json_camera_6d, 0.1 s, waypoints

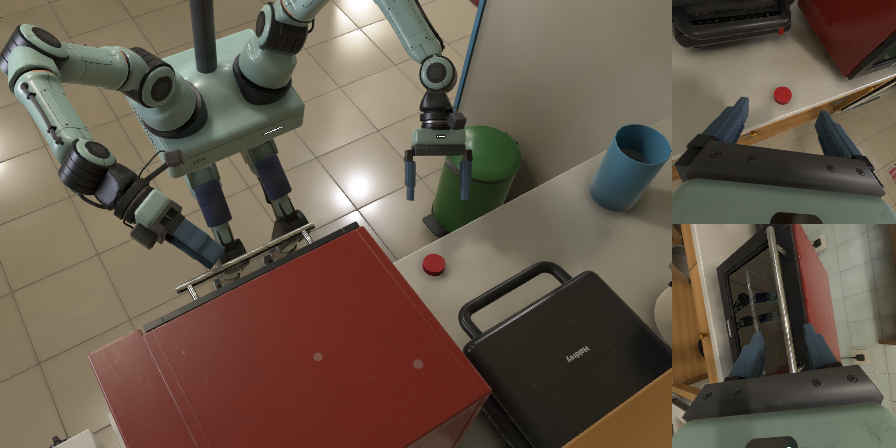R -189 47 976, 80 59 11, 27 -20 -94, 55. L 194 -57 1226, 1 100 8, -100 1 -5, 94. Camera 1072, 3 -58 -81
{"right": {"position": [-0.189, 0.047, 0.976], "rotation": [0.531, -0.785, 0.320, 0.271, -0.201, -0.942], "gripper": 0.055}, "left": {"position": [0.194, -0.057, 1.226], "rotation": [0.046, 0.080, -0.996, -0.999, 0.010, -0.046], "gripper": 0.094}}

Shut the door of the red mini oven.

{"right": {"position": [-0.219, 0.021, 0.980], "rotation": [0.529, -0.785, 0.322, 0.270, -0.204, -0.941], "gripper": 0.071}, "left": {"position": [0.194, -0.057, 1.226], "rotation": [0.046, 0.080, -0.996, -0.999, 0.011, -0.045], "gripper": 0.094}}
